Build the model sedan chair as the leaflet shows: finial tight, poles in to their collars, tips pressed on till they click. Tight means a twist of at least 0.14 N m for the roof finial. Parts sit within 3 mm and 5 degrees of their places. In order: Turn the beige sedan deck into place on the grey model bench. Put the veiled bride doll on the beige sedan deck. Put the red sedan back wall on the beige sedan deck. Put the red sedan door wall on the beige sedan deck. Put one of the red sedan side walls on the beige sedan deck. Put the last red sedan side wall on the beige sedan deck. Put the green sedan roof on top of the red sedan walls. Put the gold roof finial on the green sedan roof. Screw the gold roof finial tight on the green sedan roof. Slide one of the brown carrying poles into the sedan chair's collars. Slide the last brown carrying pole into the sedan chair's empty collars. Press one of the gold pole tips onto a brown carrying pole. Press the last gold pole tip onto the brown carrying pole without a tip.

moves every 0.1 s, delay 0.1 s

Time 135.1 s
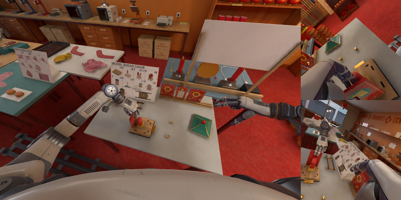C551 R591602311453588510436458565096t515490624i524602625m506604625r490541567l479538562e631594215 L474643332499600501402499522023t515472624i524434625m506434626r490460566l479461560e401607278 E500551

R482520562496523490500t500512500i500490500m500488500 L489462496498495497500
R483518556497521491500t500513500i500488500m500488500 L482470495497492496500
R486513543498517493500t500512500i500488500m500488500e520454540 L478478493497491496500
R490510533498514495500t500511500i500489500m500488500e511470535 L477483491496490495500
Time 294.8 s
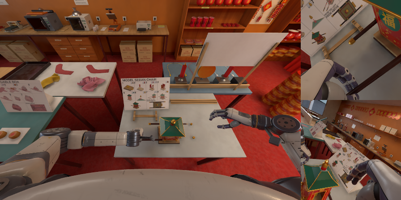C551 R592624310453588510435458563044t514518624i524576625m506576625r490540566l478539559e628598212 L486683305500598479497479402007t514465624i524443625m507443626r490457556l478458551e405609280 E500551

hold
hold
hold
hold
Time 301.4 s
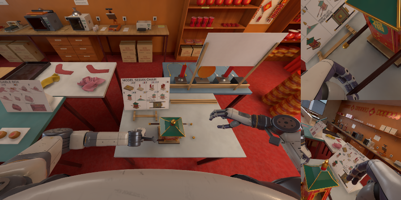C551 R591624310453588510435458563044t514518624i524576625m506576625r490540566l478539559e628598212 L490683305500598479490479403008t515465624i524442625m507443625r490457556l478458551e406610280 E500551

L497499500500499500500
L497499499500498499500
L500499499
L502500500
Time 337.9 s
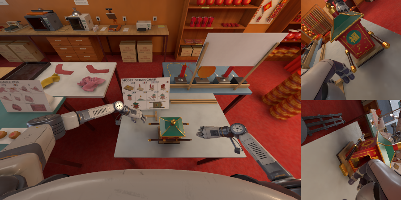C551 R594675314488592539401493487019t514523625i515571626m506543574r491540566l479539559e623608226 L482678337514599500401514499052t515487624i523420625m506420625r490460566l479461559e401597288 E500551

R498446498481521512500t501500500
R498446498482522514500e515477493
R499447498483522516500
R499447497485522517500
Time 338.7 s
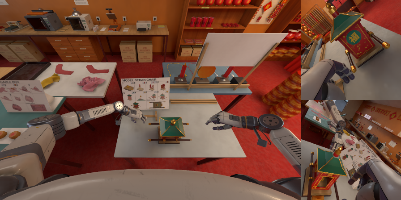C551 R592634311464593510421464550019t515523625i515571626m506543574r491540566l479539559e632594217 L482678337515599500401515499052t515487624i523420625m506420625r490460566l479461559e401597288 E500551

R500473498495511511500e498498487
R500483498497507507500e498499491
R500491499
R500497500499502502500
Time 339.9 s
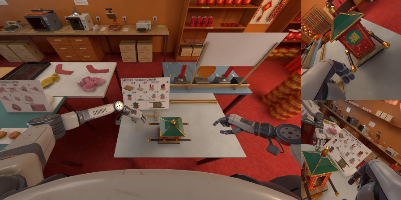C551 R597630303471595512442473576019t515523625i515571626m506543574r491540566l479539559e629590201 L482678337514599500401514499052t515487624i523420625m506420625r490460566l479461559e400597288 E500551

R523524470490524478500e459525466
R524525471487524479500e467518475
R524526471486524480500e476510483
R524526471484523481500e485505489
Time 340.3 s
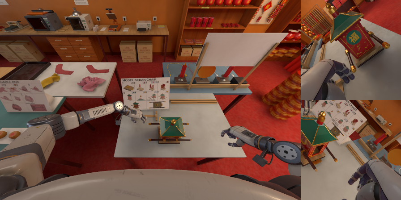C551 R608639291501600503465498594019t515523625i515571626m506543574r491540566l479539559e616596187 L482677337515599500401515499052t515487624i523420625m506420625r490460566l479461559e401597288 E500551

R525526471483523482500
R525527472481523484500
R525527473480524485500
R526528474479523487500
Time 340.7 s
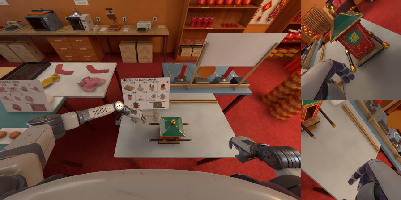C551 R618649279520595477498524597019t515523625i515571626m506543574r491540566l479539559e611598185 L482678337514599500401514499052t515487624i523420625m506420625r490460566l479461559e401597288 E500551

R527528473478523489500
R528529472477523490500
R527528472476524492500e515507526
R526526474477522494500e516505527
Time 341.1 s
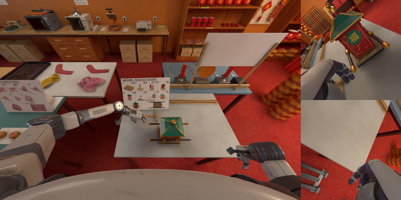C551 R628660266521581445532548582019t515523625i515571626m506543574r491540566l479539559e612603190 L482678337514599500401514499052t515487624i523420625m506420625r490460566l479461559e401597288 E500551

R525524477479520496500e513506526
R520519482483515497500
R514513487488511498500
R507507492493506499500
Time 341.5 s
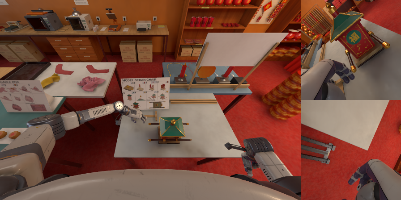C551 R637668257508562422553564556019t515523625i515571626m506543574r491540566l479539559e616605199 L482678337514599500401514499052t515487624i523420625m506420625r490460566l479461559e400597288 E500551

hold
hold
R500500500
hold
R502499501501502500500 L500496500
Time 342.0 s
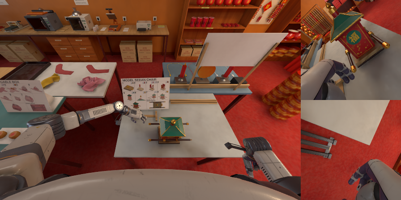C551 R638669256506559420555566552019t515523625i515571626m506543574r491540566l479539559e617606202 L482678337514599500401514499052t515487624i523420625m506420625r490460566l479461559e401597288 E500551

R510495505507510496500 L500474500
R519490510514519491500 L500450500
R525487513518524488500 L500434500e478465505
R526486514518525487500 L500433499e480464505
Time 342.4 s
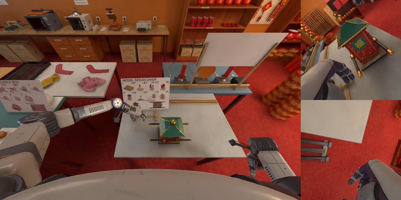C551 R642667258498568427568555549019t515523625i515571626m506543574r491540566l479539559e615607201 L482665337514599501401514499052t515487624i523420625m506420625r490460566l479461559e397592288 E500551

R525487514518525487500 L500433500e483465504
R525487514518525487500 L500433500e486467503
R525487514518525487500 L500432501e488468502
R525487513518525487500 L500433500e490470502
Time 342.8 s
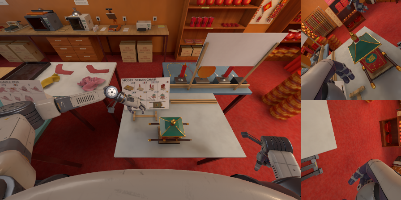C551 R652662265489585448589532533019t515523625i515571626m506543574r491540566l479539559e611612202 L482639337514599501401514499052t515487624i523420625m506420625r490460566l479461559e390578290 E500551

R524487513519526487500 L500440500e493474502
R523488513518525487500 L500450499
R523488513518525487500 L501464500
R523488513518525487500 L501476501
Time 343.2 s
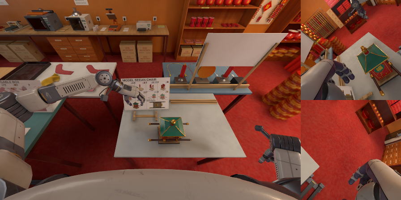C551 R662657272492597478600509501019t515523625i515571626m506543574r491540566l479539559e605619208 L482616337514599501401514499052t515487624i523420625m506420625r490460566l479461559e386567291 E500551

R523488514518525487500 L500489501
R523488514518526487500e491513521
R522489514518526487500e492512522
R522489513518525487500 L500500500
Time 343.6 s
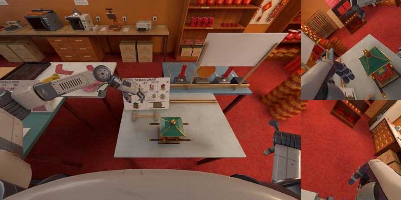C551 R670653277503600500596497472019t515523625i515571626m506543574r491540566l479539559e602623214 L482613337514599500401514499052t515487624i523420625m506420625r490460566l479461559e386566291 E500551

R522489514518525487500
R522489514518525487500
R521490515518525487500
R520490515518525487500
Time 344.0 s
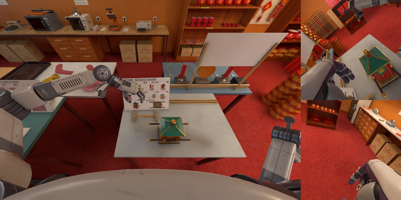C551 R680649284523595520580493440019t515523625i515571626m506543574r491540566l479539559e598627224 L482612337514599500401514499052t515487624i523420625m506420625r490460566l479461559e386566291 E500551

R519491514517523488500e496503530
R516493512514520490500e499501525
R512494508510514493500
R508496506507509495500
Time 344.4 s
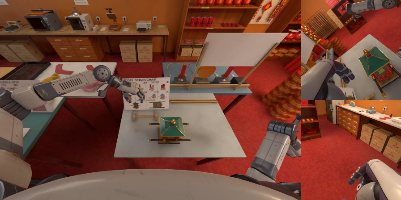C551 R687645289544585530558498419019t515523625i515571626m506543574r491540566l479539559e597628236 L482613337514599500401514499052t515487624i523420625m506420625r490460566l479461559e386566291 E500551

R504498502504505497500
hold
R500500500
hold
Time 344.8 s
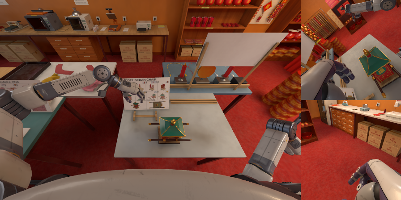C551 R689644290549582531553500415019t515523625i515571626m506543574r491540566l479539559e596628239 L482612337514599500401514499052t515487624i523420625m506420625r490460566l479461559e386566291 E500551

hold
B500500499
B500499495
B500497490
B500495484
B501493479
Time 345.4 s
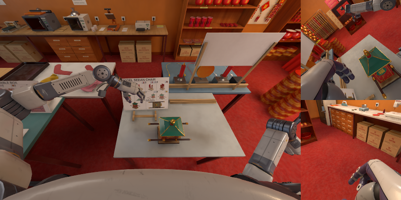C551 R689644290549582531553500415019t515523625i515571626m506543574r491540566l479539559e597628239 L482613337515599500401515499052t515487624i523420625m506420625r490460566l479461559e387566291 E500551

B501491473
B500489468
B500487463
B502484458
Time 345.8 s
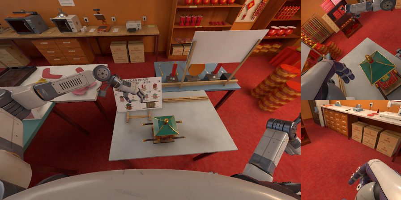C552 R689644290549582531553500415019t515523625i515571626m506543574r491540566l479539559e597628239 L482613337515599500401515499052t515487624i523420625m506420625r490460566l479461559e387566290 E500551

B503482453
B503479448
B504477444
B506474440
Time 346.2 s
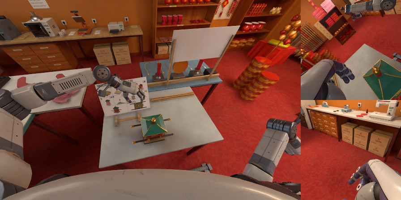C552 R689644290549582531553500415019t515523625i515571626m506543574r491540566l479539559e599628237 L482613337515599500401515499052t515487624i523420625m506420625r490460566l479461559e390566293 E500551

B507472436
B510469432
B513467429
B515464425
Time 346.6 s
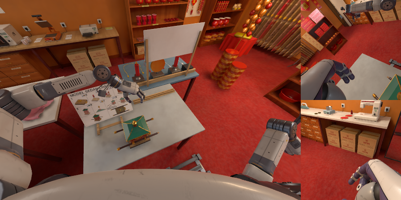C551 R689644290549582531553501415019t515523625i515571626m506543574r491540566l479539559e597628240 L482612337514599500401514499052t515487624i523420625m506420625r490460566l479461559e387566291 E500551

B518462422
B522461419
B526460417
B530460415
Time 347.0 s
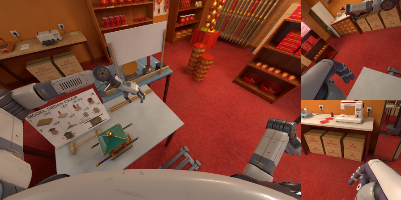C551 R689644290549582531553501415019t515523625i515571626m506543574r491540566l479539559e597628239 L482612337514599500401514499052t515487624i523420625m506420625r490460566l479461559e387566291 E500551

B533460414
B536461412
B540463411
B543465411
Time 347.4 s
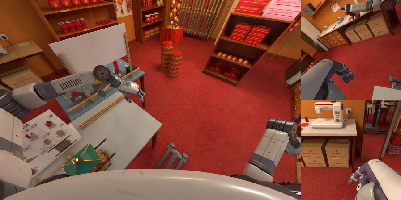C552 R689644290549582531553500415019t515523625i515571626m506543574r491540566l479539559e597628239 L482613337514599500401514499052t515487624i523420625m506420625r490460566l479461559e387566291 E500551

B546467411
B548470409
B549474410
B550477410
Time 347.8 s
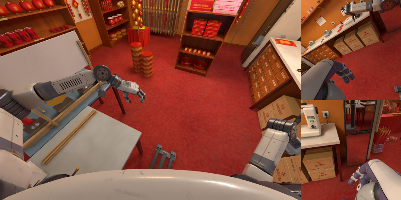C551 R689644290548582531553501415019t515523625i515571626m506543574r491540566l479539559e596628239 L482613337514599500401514499052t515487624i523420625m506420625r490460566l479461559e386566291 E500551

R500500499 B550481412
B550485413
B549489416
B548492416
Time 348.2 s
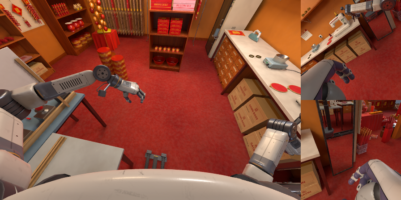C552 R689644290548582531553501415019t515523625i515571626m506543574r491540566l479539559e596628239 L482613337514599500401514499052t515487624i523420625m506420625r490460566l479461559e386566290 E500551

B545495418
B542498422
B539501425
B536503428
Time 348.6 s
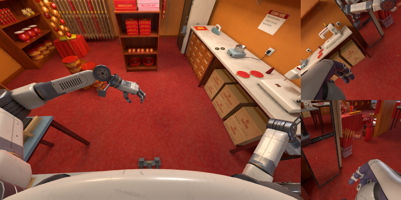C552 R689644290548582531553500415019t515523625i515571626m506543574r491540566l479539559e596628239 L482613337514599500401514499052t515487624i523420625m506420625r490460566l479461559e386566290 E500551

B533504431
B530505435
B526506439
B523506443
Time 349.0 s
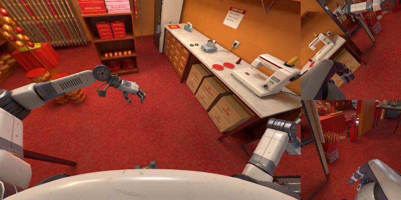C552 R689644290549582531553500415019t515523625i515571626m506543574r491540566l479539559e597628239 L482613337514599500401514499052t515487624i523420625m506420625r490460566l479461559e387566291 E500551

B520506448
B517507453
B515507458
B513505462
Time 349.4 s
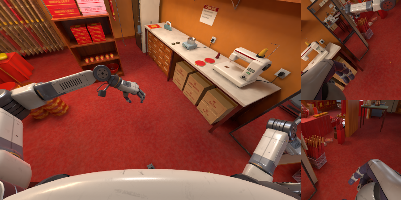C552 R689644290548582531553500415019t515523625i515571626m506543574r491540566l479539559e596628239 L482613337514599500401514499052t515487624i523420625m506420625r490460566l479461559e386566290 E500551

B510504467
B508504473
B506504479
B504503484
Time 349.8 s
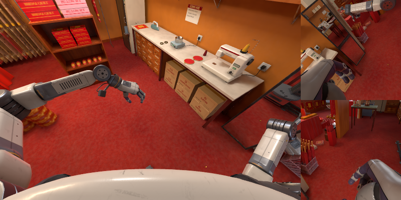C552 R689644290549582531553500415019t515523625i515571626m506543574r491540566l479539559e596628239 L482613337514599500401514499052t515487624i523420625m506420625r490460566l479461559e386566290 E500551

B503502489
B502501495
hold
hold
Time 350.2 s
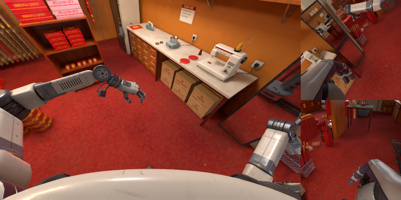C551 R689644290549582531553500415019t515523625i515571626m506543574r491540566l479539559e597628239 L482612337514599500401514499052t515487624i523420625m506420625r490460566l479461559e386566291 E500551

hold
hold
hold
hold
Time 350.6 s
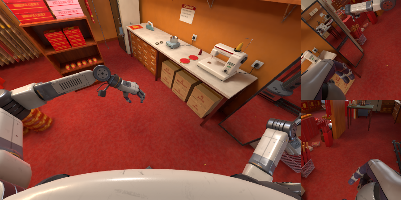C551 R689644290549582531553500415019t515523625i515571626m506543574r491540566l479539559e596628240 L482612337514599500401514499052t515487624i523420625m506420625r490460566l479461559e386566291 E500551

hold
hold
R500502500 L500502500
R500505500e500505500 L500505500e500505500
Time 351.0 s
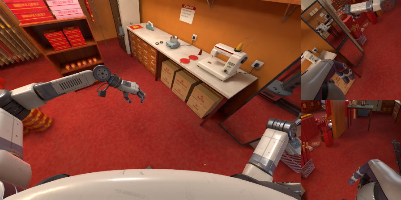C551 R689644290549582531553500415019t515523625i515571626m506543574r491540566l479539559e596628239 L482613337514599500401514499052t515487624i523420625m506420625r490460566l479461559e386566291 E500551

R500510500e500510500 L500509500e500510500
R500513500e500515500 L500513500e500514500
R500516500e500517500 L500516500e500516500
R500519500e500520500 L500520500e500520500
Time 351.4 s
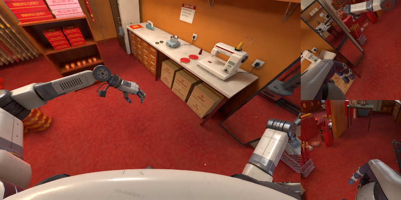C551 R689644290549582531553500415019t515523625i515571626m506543574r491540566l479539559e596628239 L482613337514599500401514499052t515487624i523420625m506420625r490460566l479461559e386566291 E500551

R500523500e500522500 L500523500e500523500
R500526500e499524500 L500526500e500525500
R500529500e498524500 L500529500e500526500
R500528500e499524500 L500528500e500525500
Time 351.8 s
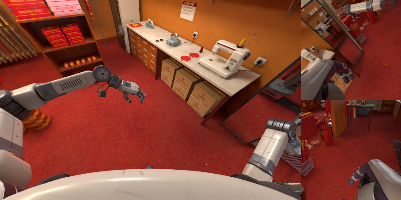C551 R689645290549582531553500415019t515523625i515571626m506543574r491540566l479539559e596628239 L482613337514599500401514499052t515487624i523420625m506420625r490460566l479461559e386566291 E500551

R500525500e500524500 L500525500e500524500
R500523500e500524500 L500523500e500524500
R500523500e500523500 L500523500e500524500
R500524500e500523500 L500524500e500523500
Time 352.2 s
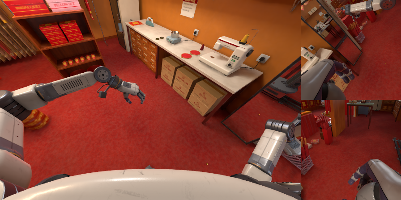C551 R689646290549582531553500415019t515523625i515571626m506543574r491540566l479539559e596629239 L482614337514599500401514499052t515487624i523420625m506420625r490460566l479461559e386566291 E500551

R500522500e500523500 L500522500e500522500
R500523500e500523500 L500523500e500523500
R500522500e500523500 L500522500e500523500
R500523500e500523500 L500523500e500523500
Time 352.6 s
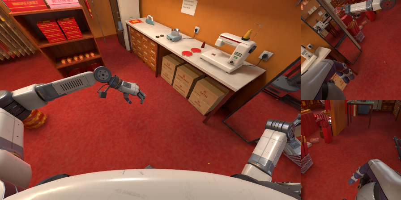C551 R689646290549582531553500415019t515523625i515571626m506543574r491540566l479539559e596629239 L482614337514599500401514499052t515487624i523420625m506420625r490460566l479461559e386566291 E500551

R500523500e500523500 L500523500e500523500
R500522500e500523500 L500522500e500522500
R500524500e500523500 L500524500e500523500
R500523500e500523500 L500523500e500523500
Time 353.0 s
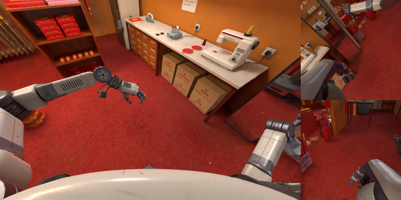C551 R689646290549582531553500415019t515523625i515571626m506543574r491540566l479539559e596629239 L482614337514599500401514499052t515487624i523420625m506420625r490460566l479461559e386566291 E500551

R500523500e500523500 L500523500e500523500
R500522500e501523500 L500522500e500523500
R500524500e500524500 L500524500e500524500
R500524500e500524500 L500524500e500524500
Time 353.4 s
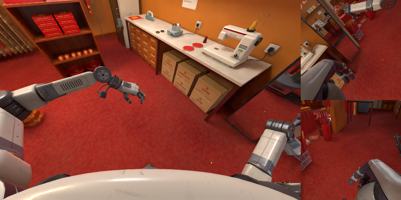C551 R689646290549582531553500415019t515523625i515571626m506543574r491540566l479539559e596629239 L482614337514599500401514499052t515487624i523420625m506420625r490460566l479461559e386566291 E500551

R500523500e500523500 L500523500e500523500
R500522500e500523500 L500522500e500523500
R500523500e500523500 L500523500e500524500
R500523500e500523500 L500523500e500523500
